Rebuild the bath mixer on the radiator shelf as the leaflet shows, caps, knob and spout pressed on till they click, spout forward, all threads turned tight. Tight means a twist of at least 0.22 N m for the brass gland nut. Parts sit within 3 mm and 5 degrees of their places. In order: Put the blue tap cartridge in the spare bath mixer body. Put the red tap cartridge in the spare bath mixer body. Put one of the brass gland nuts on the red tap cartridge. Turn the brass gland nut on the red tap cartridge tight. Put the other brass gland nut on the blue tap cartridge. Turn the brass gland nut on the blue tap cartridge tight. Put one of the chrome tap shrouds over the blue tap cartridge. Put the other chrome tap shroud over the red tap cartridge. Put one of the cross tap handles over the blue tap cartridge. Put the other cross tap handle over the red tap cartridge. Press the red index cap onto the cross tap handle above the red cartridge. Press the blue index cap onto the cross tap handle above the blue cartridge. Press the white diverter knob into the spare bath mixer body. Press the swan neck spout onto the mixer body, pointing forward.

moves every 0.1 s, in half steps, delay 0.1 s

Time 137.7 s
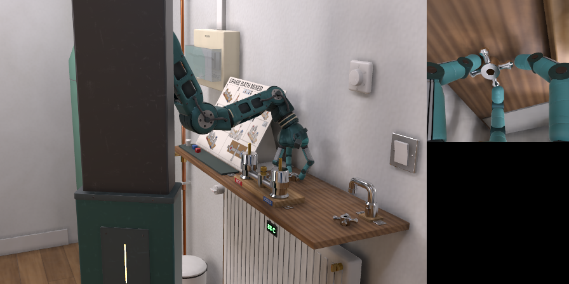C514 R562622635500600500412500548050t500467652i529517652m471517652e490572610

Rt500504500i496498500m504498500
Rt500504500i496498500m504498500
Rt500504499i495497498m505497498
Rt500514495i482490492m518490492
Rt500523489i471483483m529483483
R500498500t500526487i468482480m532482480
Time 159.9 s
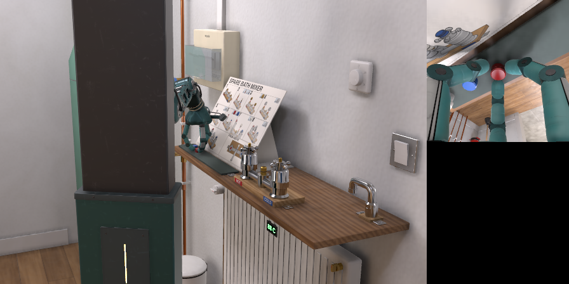C514 R487622711499600500436500423025t500478651i517510651m482510650e464570632

Rt500503501i497498501m503498501
Rt500505500i496497500
Rt500506500i495497500m505497500
Rt500505500i495497500m505497500
Rt500505500i495497500m505497500
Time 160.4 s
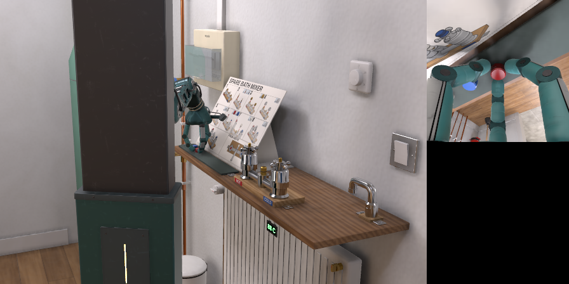C514 R487622711499600500436500423021t500481653i516509653m483510653e464570632

Rt500503499i496497498m504498498
Rt500513493i483490489m517490489
Rt500522487i473484480m527484480
Rt500526484i469482475m531482475
R501494498t500525485m531482476
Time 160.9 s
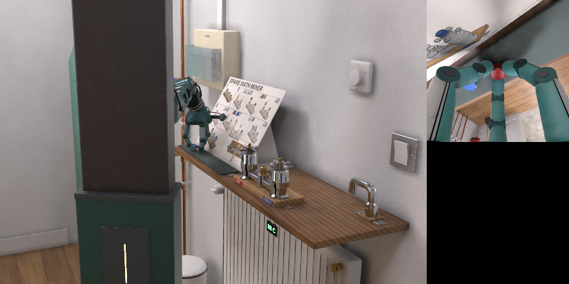C514 R487622711499600500436500423014t500484652i513508652m486508652e464570632

R503478493i470483477
R511464477500504500500
R524458449500510500500t500520488i475486482m526485481
R538458425500514500500t500518490i477487485m524486484
R547460409500516500500t500521488i474485482m527484481
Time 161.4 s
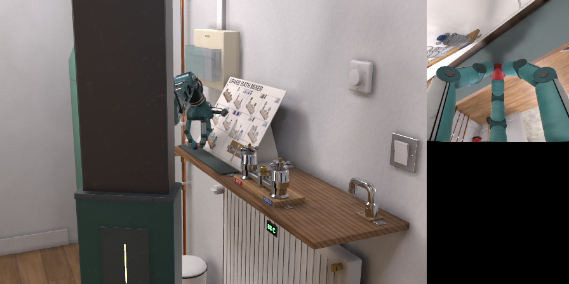C514 R489616706499600501433500425014t500485652i513507652m486508652e465572629

R549464403498520499500t500523486i472484479m530483478
R550468401498522499500t500524485i470483477m531482476
R549468403498522499500
R549468403497524501500
R549466403497526501500
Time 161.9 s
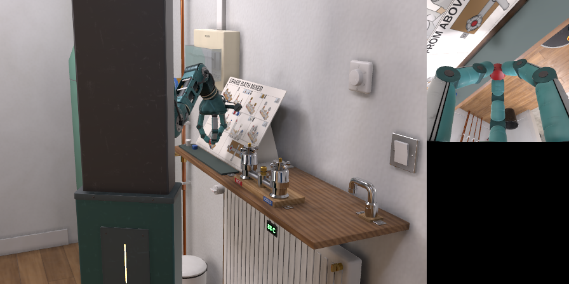C514 R501606682500600502422501438014t500485652i513507652m486508652e466577615

R550466401498528499500
R550466401498530499500
R550468401498532499500
R550468401497534501500
R549468403497534501500
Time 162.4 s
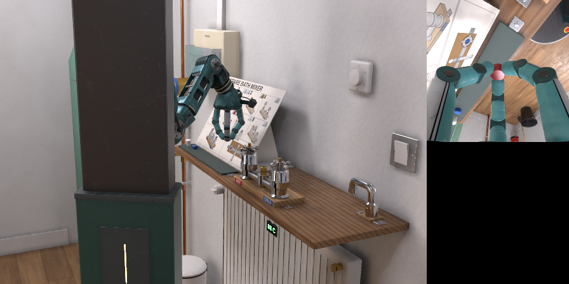C514 R513597657500600502409500460014t500485652i513507652m486508652e467579606

R551468404498536499500
R551470404498536499500
R545478413498534499500
R535492434498526499500
R521502459498516499500
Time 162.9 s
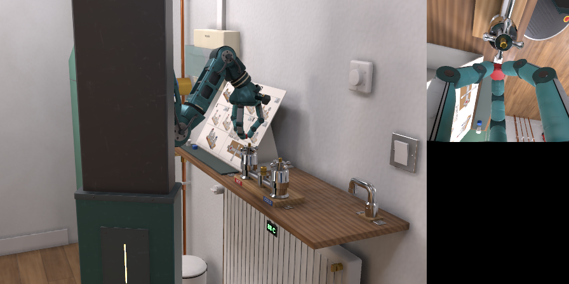C514 R525590633499600502401500489014t500485652i513507652m486508652e471579602

R509504482498508499500
Rt500523486i472484479m530482477
R501500503498500499500t500517491i478488486m523486484
Ri479488486m523486485
R500500500m523486485
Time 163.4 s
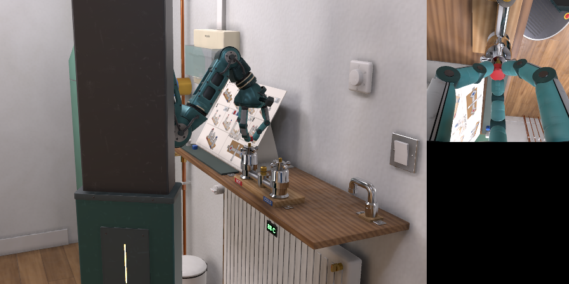C514 R528590627500600501400500497014t500485652i513507652m486508652e472579600

R499504497
R499506497
R499510497
R498512499
R498512499
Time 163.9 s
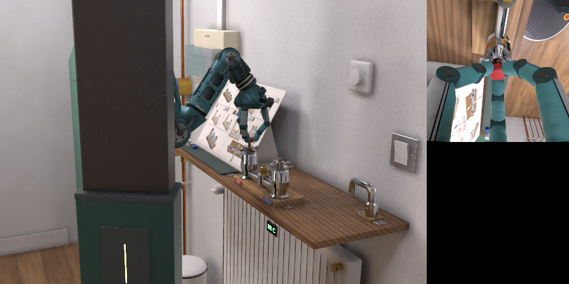C514 R528591627500600501400500496014t500484652i513507652m486508652e471580600

R500512500
R500512500
R500510500
R500508500
R500510500t500520489i476487484m526484482
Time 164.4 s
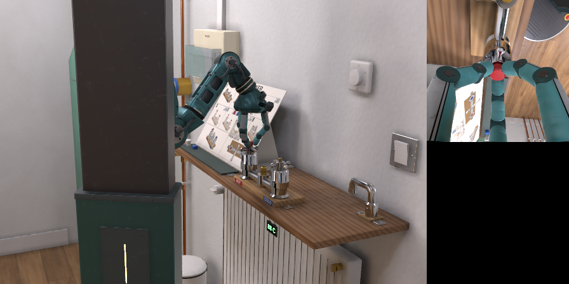C514 R528594627500600501400500496014t500484652i513507652m486508652e469580599

R500512500t500522487i473485480m528483478
R500512500t500524485i471484478m531481475
R500514500i471484478m530481476
R500516500i471484478m530482476
R500518500i471484478m530482477
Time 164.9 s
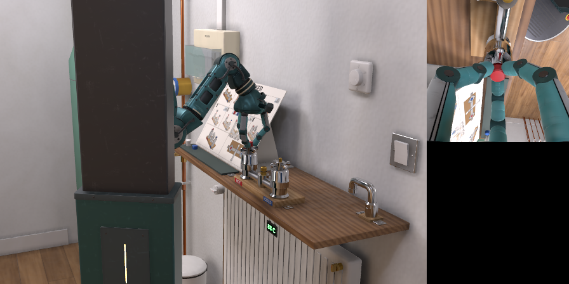C514 R528595627501600501400501496013t500485651i513507651m486508651e468580598

R500520500
R502500501500500500500i470483477
R502500501499500502500
hold
hold
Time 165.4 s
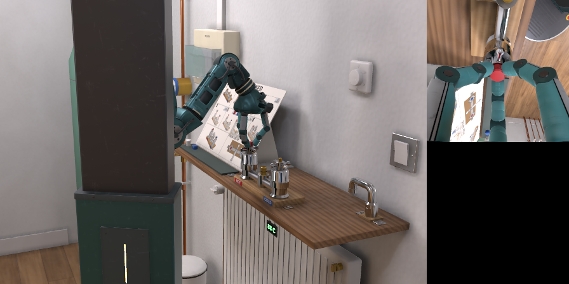C514 R528595627500600501400501496013t500485651i513507651m486508651e468580598

hold
hold
R500498500
R500494500
R500494500
